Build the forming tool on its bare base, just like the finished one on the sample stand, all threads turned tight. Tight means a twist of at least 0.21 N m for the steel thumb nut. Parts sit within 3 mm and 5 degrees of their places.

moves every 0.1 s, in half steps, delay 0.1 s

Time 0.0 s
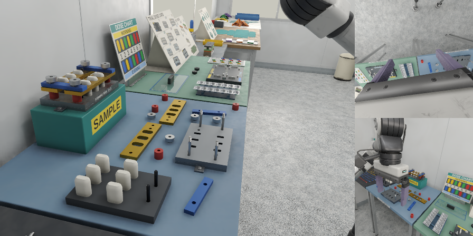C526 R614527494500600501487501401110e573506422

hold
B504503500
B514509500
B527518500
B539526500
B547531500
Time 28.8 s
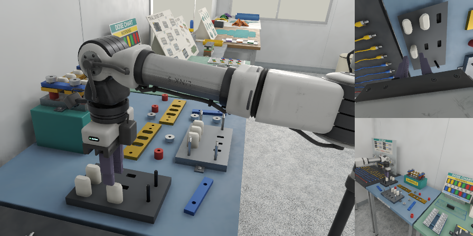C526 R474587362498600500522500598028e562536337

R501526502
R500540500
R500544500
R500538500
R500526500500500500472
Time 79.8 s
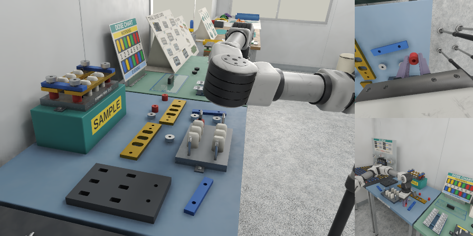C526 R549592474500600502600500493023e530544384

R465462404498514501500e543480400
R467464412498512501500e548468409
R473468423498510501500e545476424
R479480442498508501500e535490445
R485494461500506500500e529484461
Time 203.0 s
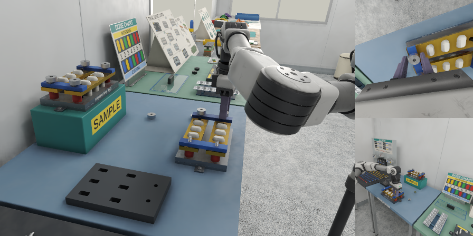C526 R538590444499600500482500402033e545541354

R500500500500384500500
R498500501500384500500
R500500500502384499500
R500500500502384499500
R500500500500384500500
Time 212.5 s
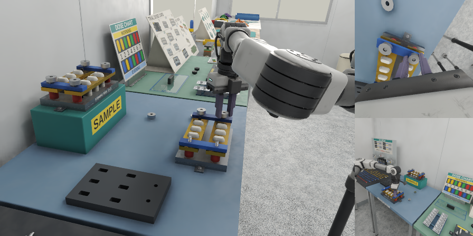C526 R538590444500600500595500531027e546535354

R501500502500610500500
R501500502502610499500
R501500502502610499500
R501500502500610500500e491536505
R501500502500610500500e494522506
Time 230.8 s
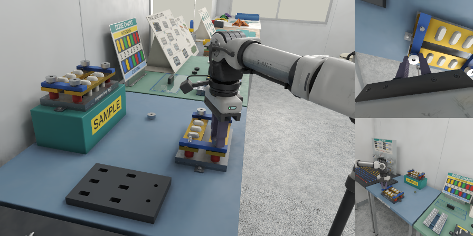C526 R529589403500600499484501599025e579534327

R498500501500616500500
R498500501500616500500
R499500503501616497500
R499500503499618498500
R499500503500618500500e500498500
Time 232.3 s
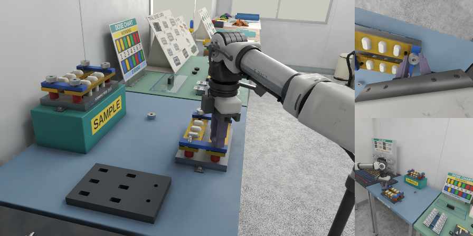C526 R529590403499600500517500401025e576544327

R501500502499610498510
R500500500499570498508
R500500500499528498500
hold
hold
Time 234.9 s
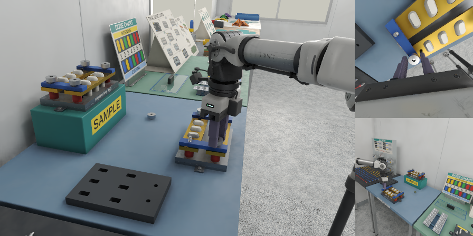C526 R529589403500600500544501590033e581524329

R500500500500384500500e501498502
R500500500498384501500e500500500
R500500500500384500500e497514497
R500500500500382500500e500498500
R500500500501382502500e503494501
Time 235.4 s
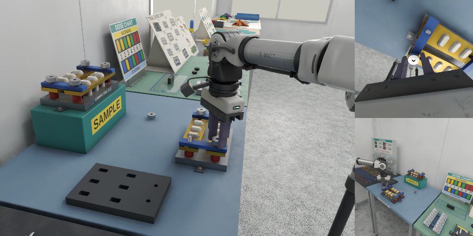C526 R529589403500600500445500583033e581524329

R500500500498384501500e499500498
R500500500500384500500
R500500500500390500467e507474508
R500500500500424500500
R500500500500464500500
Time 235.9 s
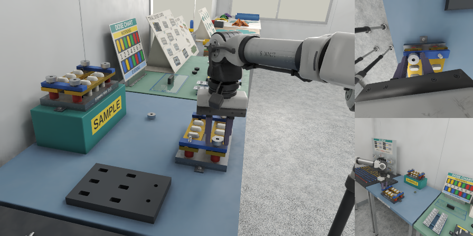C526 R529589403500600500400500495033e582521330

R499500498500488500500
hold
hold
hold
hold
R500500500500546500500
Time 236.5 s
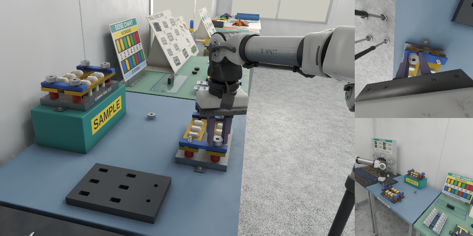C526 R529589403500600500402500478025e582520331

R500500500500592500500
R500500500500616500500
R499500498500616500500e488548489
R499500498500616500500
R497500499500616500500
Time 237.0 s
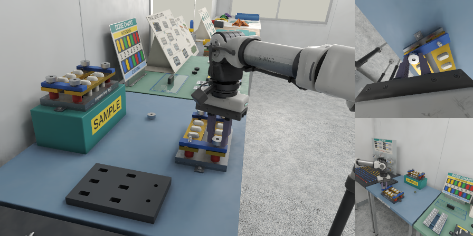C526 R529590403500600500418500558025e580527328

R498500501500616500500
R498500501500616500500
R498500501500618500500e489540497
R498500501499618498500
R496500501499616498500
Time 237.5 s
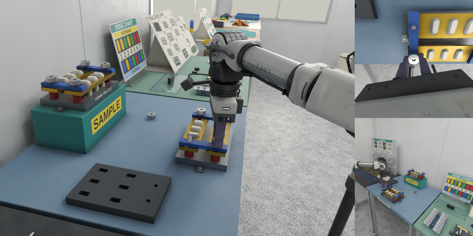C526 R529590403499600500510500600025e578537327

R496500501500616500500
R496500501500616500500
R497500503500616500500e499502498
R497500503502616499500
R499500503502618499500
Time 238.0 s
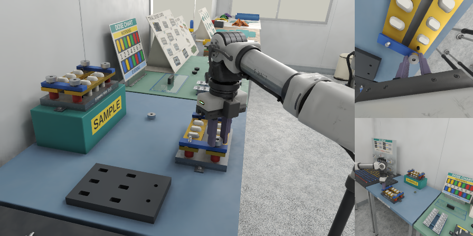C526 R529590403499600499591501542025e576543327

R499500503502618499500e498510501
R499500503499616498500e502484499
R499500504499616498500
R499500504499616498500
R501500502499618498500e499492503
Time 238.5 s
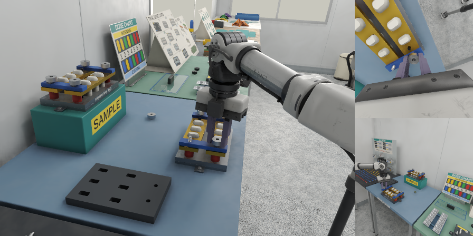C526 R529590403499600500582500442025e576544327

R501500502499618498500e501484502
R501500502499616498500
R501500502499616498500e498498501
R501500502499616498500e499488503
R501500502499610498510
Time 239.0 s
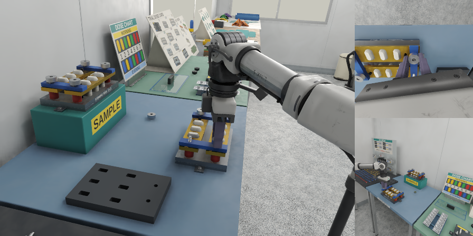C526 R529590403499600500491500400025e576544327

R501500502499570498508
R500500500499528498500
hold
hold
hold
hold
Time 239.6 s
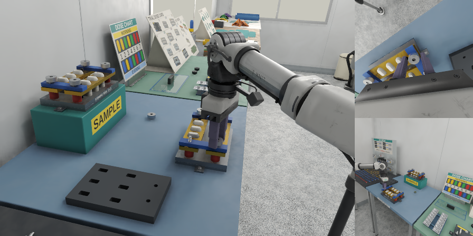C526 R529590403500600500451500413035e576545327

hold
hold
hold
hold
R500500500500454500500
R500500500500408500500
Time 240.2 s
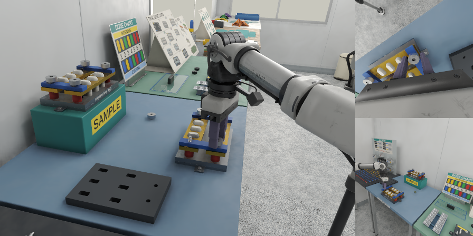C526 R529590403500600500453500412033e576545327

R502500499499386503500
R500500500499384503500
R500500500500382500500
R500500500502382499500e511462503
R500500500500384500500
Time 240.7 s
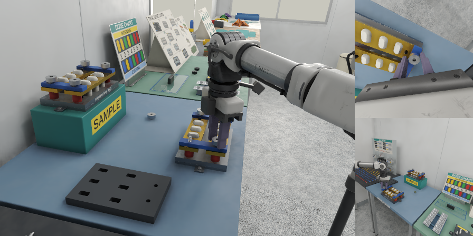C526 R529590403500600500551500414033e578538327

R500500500501384502500
R500500500501384502500
R500500500500384500500
R500498500500384500500
R500500500500384500500e506478504
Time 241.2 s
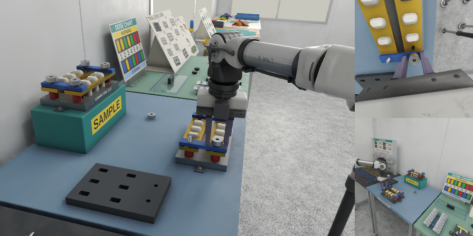C526 R529590403500600500600500502033e580527328

R500500500501384502500e503494501
R500500500501384502500e503496501
R500500500500384500500e499504498
R500500500500384500500e501496502
R500500500500384500500e497508499
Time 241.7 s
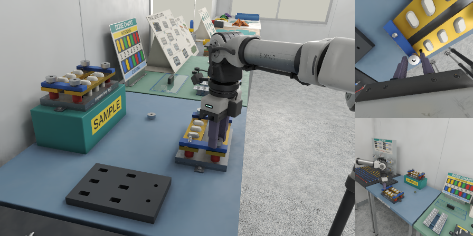C526 R529590403500600500549500587033e581524329

R502500499498384501500e500498500
R500500500499384503500e498502501
R500500500499384503500e500500500
R500500500500384500500e501496502
R500500500500384500500e499502498
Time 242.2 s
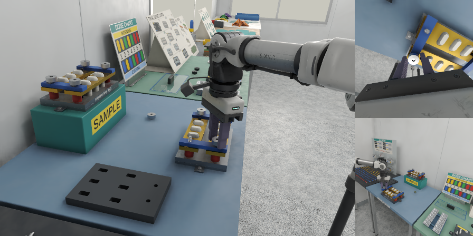C526 R529590403499600499449500586033e581524329

R500500500500384500500e501496502
R500500500501384502500e499506498
R500500500500382500500e500498500
R500500500500390500467
R500500500500424500500
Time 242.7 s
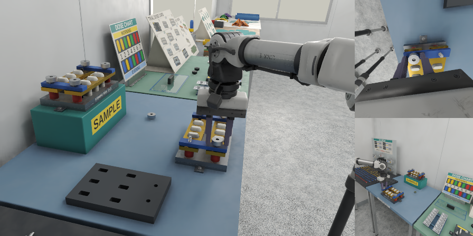C526 R529590403500600500400500499033e581524329

R500500500500462500500
R500500500
hold
R500500500500500500500
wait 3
R500500500500546500500e494522496
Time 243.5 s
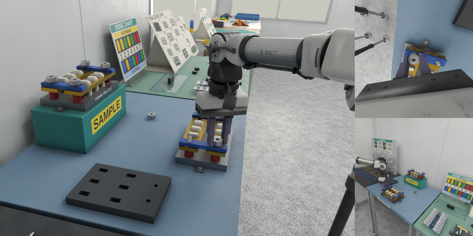C526 R529590403500600500404500473025e582520330

R500500500500594500500
R500500500500614500500
R500500500500616500500e489544491
R500500500500616500500
R498500501500616500500
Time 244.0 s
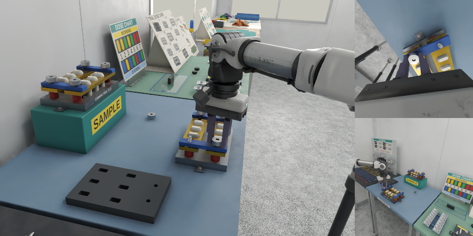C526 R529590403499600500416500554025e580529328

R498500501499616498500
R498500501499616498500e487538498
R498500501500616500500
R498500501500616500500
R498500501500618500500
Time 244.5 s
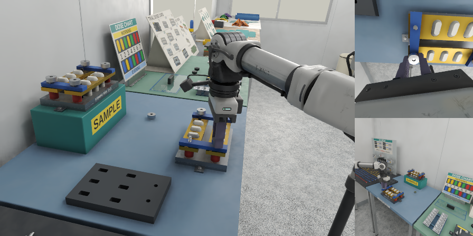C526 R529590403500600500504500600025e578538327

R498500501500618500500
R498500501500616500500
R499500503499616498500e496500501
R499500503499616498500
R499500503499616498500
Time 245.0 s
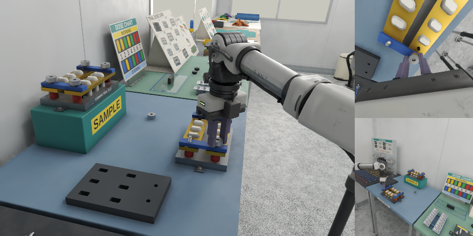C526 R529590403499600500589501546025e577544326

R499500503500616500500e500498500
R499500503502618499500e503486501
R499500503501618497500
R499500503499616498500e494510502
R499500503499616498500e500490500
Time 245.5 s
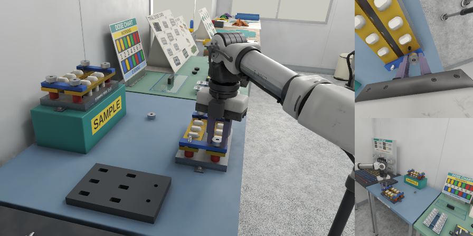C526 R529590403499600500584500446025e576544327

R501500502499616498500
R501500502499616498500
R501500502499616498500e499490503
R501500502499618498500e501482502
R501500502499610498510
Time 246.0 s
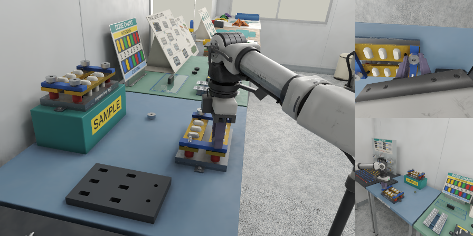C526 R529590403499600500496500400025e576545327

R501500502499570498508
hold
R500500500500504500500
R500500500
hold
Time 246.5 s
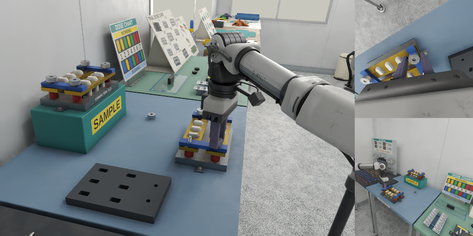C526 R529590403499600500456500410033e576545327

hold
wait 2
R500500500500458500500
R500500500500414500500
R500500500500394500500
R500500500500394500500
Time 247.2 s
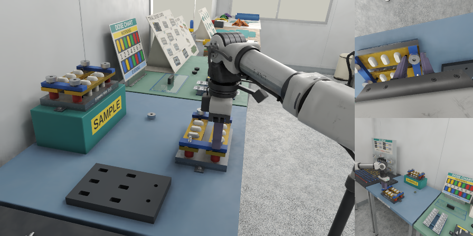C526 R529590403500600500493500400033e576543327

R499500498500392500500
R500500500500392500500
R500500500500392500500
R500500500501392502500
R499500498501392502500
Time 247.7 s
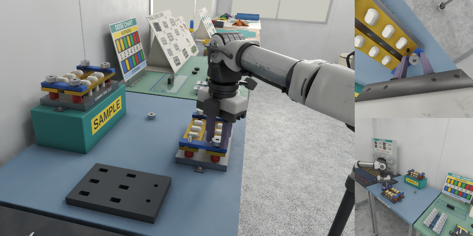C526 R529590403500600500578500438033e578535327

R502500499500394500500
R501500502500394500500
R500500500500392500500
R500500500500392500500
R500498500501392502500e503490503
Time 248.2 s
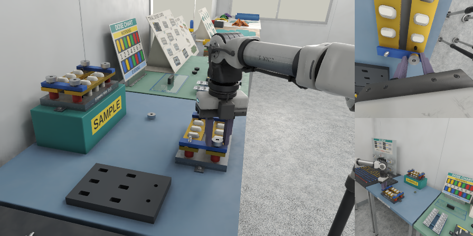C526 R529590403500600500596500530033e580526329

R500498500499394503500
R500500500500394500500e498502501
R500500500500392500500e497506499
R500500500501392502500e501504497
R500500500501392502500e501506497
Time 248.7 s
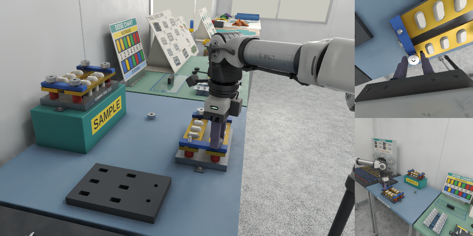C526 R529590403500600500530500595033e581524329

R500500500500398500467
R500500500500430500500e499492504
R500500500500466500500
R500500500500488500500
hold
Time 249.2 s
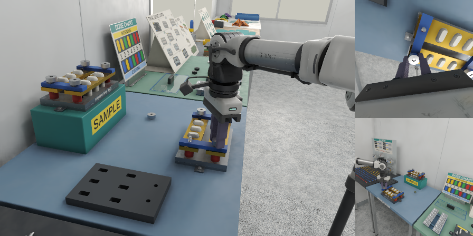C526 R529590403499600500468500595026e581523329

hold
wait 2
R501500502500544500500
R501500502500588500500
R501500502500610500500
R501500502500612500500
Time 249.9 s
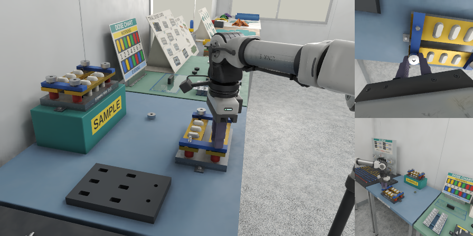C526 R529590403499600500496500600025e581526329

R501500502499612498500
R500500500499612498500
R500500500499610498500
R500500500500610500500
R501500502500610500500e491540497
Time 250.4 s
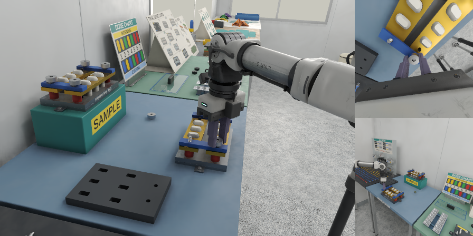C526 R529590403499600500582501557025e579535327

R498500501499610498500
R498500501499610498500
R498500501499610498500
R498500501499610498500
R498500501499610498500e498498501
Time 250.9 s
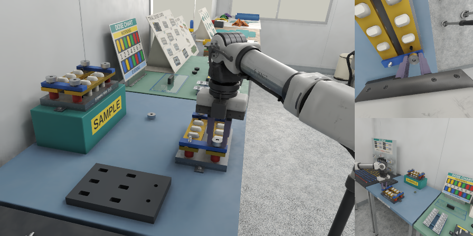C526 R529590403499600500593501463025e576544327

R498500501499610498500e503490497
R498500501499610498500
R498500501499610498500e496514499
R498500501499602498500e499488503
R498500501500566500500
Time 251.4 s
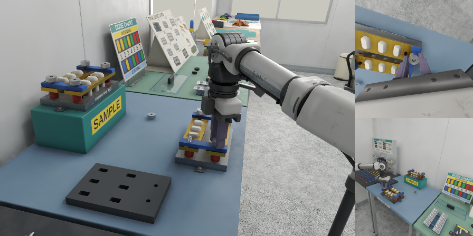C526 R529590403500600500520500402025e576545327

R501500502500528500500e504486499
R501500502500508500500
hold
hold
R501500502500502500511
hold
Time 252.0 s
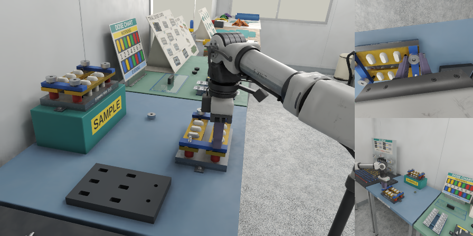C526 R529590403500600500491500400027e577543327

hold
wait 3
R500500500
hold
R499498498
R500484500
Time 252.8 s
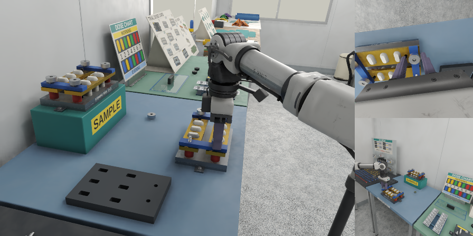C526 R529590403500600500490500400038e576543327

R499468503500496500500
R491448511500486500500
R480438523500470500500
R465458547500444500500
R451490569500422500500
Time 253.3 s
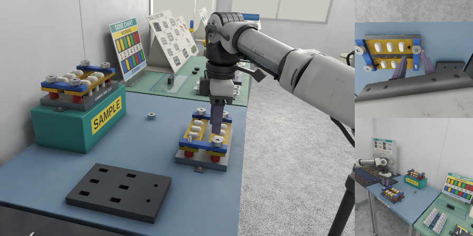C526 R526579407500600500506500400038e574536329

R442512580500408500500
R439518583501402502500
R439520585501398502500
R439522585503398501500
R437522586503398501500
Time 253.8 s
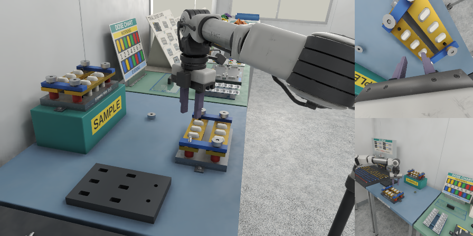C526 R511582428500600500579500439038e556526346

R437522586501400502500
R437522586501400502500e441510584
R439522585501398502500e444522586
R439522585501398502500
R439522583501400502500
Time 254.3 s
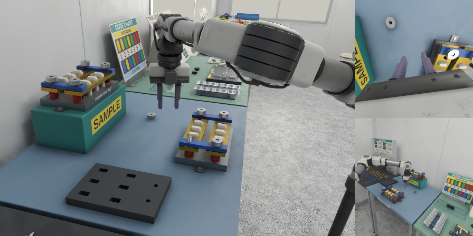C526 R495587450500600501597500525038e540526368

R443520577501408502500
R450522567501420502500
R464532550501440502500
R475540533501460502500
R488538514500480500500
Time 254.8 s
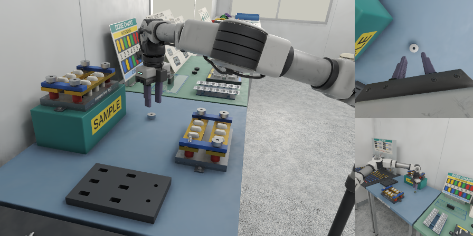C526 R483593467499600501558500582038e532528390

R497528505
R500516500
hold
hold
R499500498
hold
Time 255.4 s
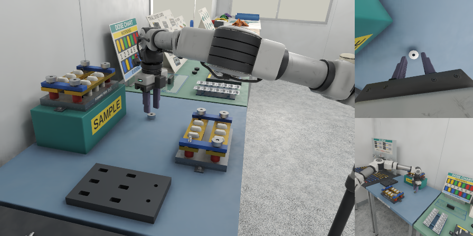C526 R482598469499600501553500585038e531531392

hold
R500516500
R500530500
R500534500
R500528500501500502463
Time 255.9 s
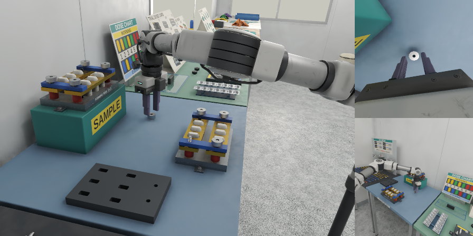C526 R481601468499600501553500585038e530533392

R500516500
R500506500
hold
hold
hold
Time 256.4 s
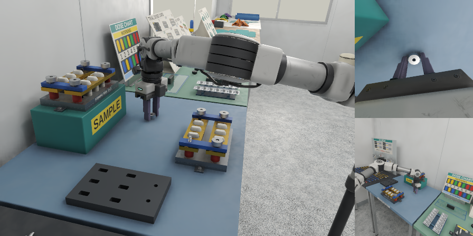C526 R481605468498600501553500585027e530534392

hold
hold
R500484500
R500464500
R500432500
R499410498
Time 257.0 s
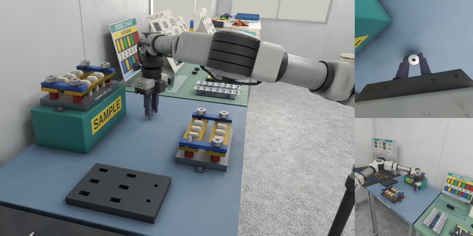C526 R481600469498600501553500585025e530533392

R499394496499496498500
R503394491499490498500
R514410472500468500500e514474472
R526434450500444500500e518484446
R535460428500422500500e523494421
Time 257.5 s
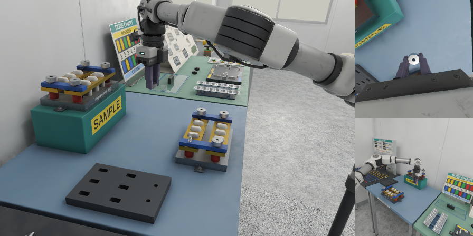C526 R484575465498600501539500592025e534522390

R542478415499408498500e533486414
R546488409499402498500e536498409
R546488407499400498500e544494410
R546490407499400498500e548498413
R546488409499400498500e551500416
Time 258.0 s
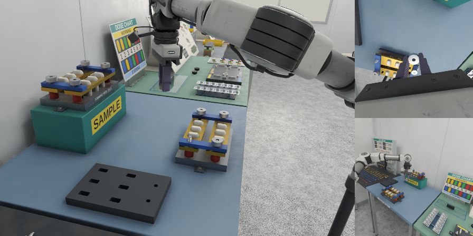C526 R495570442499600500458499591025e543520368

R546488409500400500500e559492422
R544488410500400500500e561500423
R544490410499402498500e564500431
R544492414499406498500e571488439
R537504427497418499500e568480451
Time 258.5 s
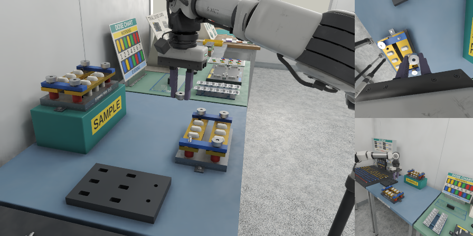C526 R506567418499600500403499524025e558520347

R531518441499434498500
R519540460500456500500
R510554478500474500500
R506560492
R503558497
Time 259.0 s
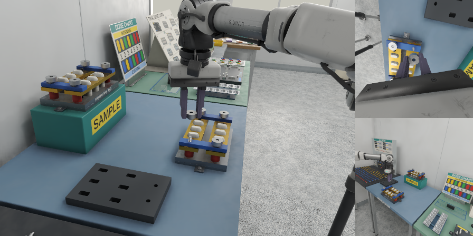C526 R512576407500600500402500480025e571518338

R500546500
R501530502
R501514502
hold
hold
